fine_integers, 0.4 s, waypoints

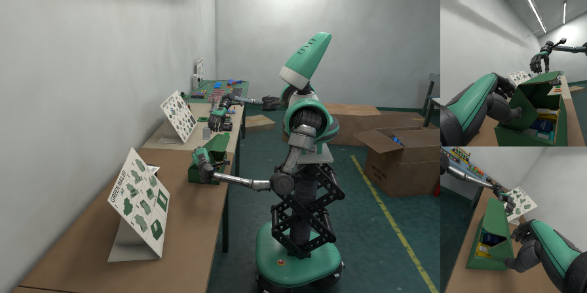R 483 -83 201, 10 33 -94, 32 88 35, 45, tips 15 17 124, 21 77 125, 4 77 126, -12 78 122, -28 79 109. L 510 176 154, 6 -83 -55, -45 47 -76, 32, tips 15 -23 124, 21 -71 126, 4 -70 125, -13 -70 121, -28 -72 109. Base. Camera 248 1503 824, 13 -90 -41, -99 -14 0
48324,-8328,20088,5236,30071,5403,4498,1529,1687,12411,2134,7680,12526,442,7689,12566,-1244,7780,12188,-2751,7933,10923,50970,17586,15378,6477,-25510,13895,3213,1487,-2350,12417,2084,-7103,12577,399,-7022,12527,-1282,-7040,12133,-2785,-7211,10921,0,0,0

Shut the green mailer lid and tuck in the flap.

48071,-7960,20688,6345,29889,4553,4491,1544,1656,12410,2142,7693,12523,442,7712,12571,-1242,7815,12191,-2750,7961,10920,50866,17495,15340,6473,-25527,13876,3170,1540,-2371,12419,2081,-6852,12470,445,-7006,12524,-1279,-7047,12130,-2781,-7230,10922,-14,4,1
